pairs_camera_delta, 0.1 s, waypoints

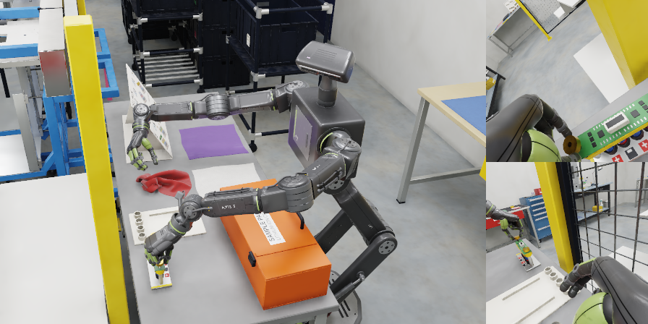R -346 8 1987, 52 85 -5, -61 32 -73, 40, tips 15 19 125, 24 74 125, 7 74 125, -10 40 66, -22 39 59. L -252 299 1621, -3 83 55, 96 -14 26, 11, tips 14 -29 124, 15 -64 125, 7 -45 63, -10 -43 55, -22 -42 51. Base. Camera 1257, 3 -83 -55

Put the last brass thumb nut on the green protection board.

R: position x=+0 y=+0 z=+0 rotation rx=-0.7 ry=+0.6 rz=-0.1 grip=+1 thumb thumb_x=+0 thumb_y=+0 thumb_z=+0 middle middle_x=+0 middle_y=+0 middle_z=+0 ring ring_x=+0 ring_y=+1 ring_z=+0 little little_x=+0 little_y=+0 little_z=-2 | L: position x=+0 y=+3 z=+2 rotation rx=+0.2 ry=+0.7 rz=+0.6 grip=-11 thumb thumb_x=+1 thumb_y=-4 thumb_z=-1 index index_x=+1 index_y=+3 index_z=-1 middle middle_x=-1 middle_y=+0 middle_z=+3 ring ring_x=+0 ring_y=+1 ring_z=+3 little little_x=+1 little_y=+1 little_z=+3 | base forward=+0 left=+0 turn_left=+0.0
